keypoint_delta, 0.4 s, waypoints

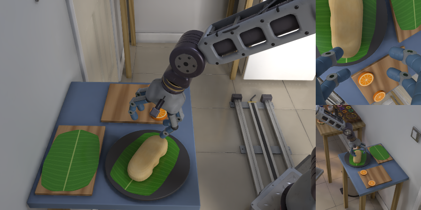R -18 577 553, -35 93 13, -86 -37 36, 70, tips 18 -47 147, 18 39 141, -18 38 139, -18 -38 139. Base. Camera 697, 0 69 73, 100 0 0

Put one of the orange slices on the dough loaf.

R515522563485492529506496506t500510491i500496495m500497496r500502496 B500500500
